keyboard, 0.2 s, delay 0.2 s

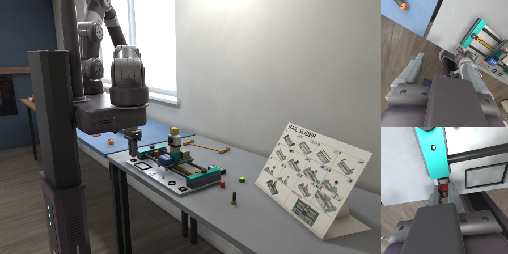R -299 509 1481, 0 100 0, 61 0 -79, 19. L -352 216 1617, 0 100 0, 85 0 -53, 85. Base. Camera 567, 0 24 97, 100 1 0

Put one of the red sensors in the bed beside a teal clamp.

R> x19
